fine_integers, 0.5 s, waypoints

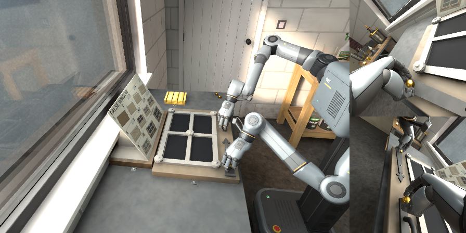R 550 -61 32, 1 1 -100, 49 87 1, 17, tips 17 29 123, 25 62 124, 6 63 124, -14 42 56. L 550 221 29, 1 1 -100, -64 -77 -2, 25, tips 17 -26 123, 25 -67 124, 6 -67 124, -13 -40 67. Base. Camera 704 862 718, 12 -81 -57, -99 -13 -1
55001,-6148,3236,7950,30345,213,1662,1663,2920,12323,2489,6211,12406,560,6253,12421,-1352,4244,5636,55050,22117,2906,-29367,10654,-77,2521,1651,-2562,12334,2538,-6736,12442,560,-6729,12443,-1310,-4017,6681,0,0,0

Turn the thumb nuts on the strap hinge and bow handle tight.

55081,-6127,2876,18500,25410,95,162,1949,5254,11515,2390,5069,12108,560,5051,11922,-1342,4248,5628,55114,22115,2878,-28620,12523,-93,453,1801,-4377,11852,2462,-5770,12254,560,-5714,12147,-1310,-4017,6431,-7,0,5
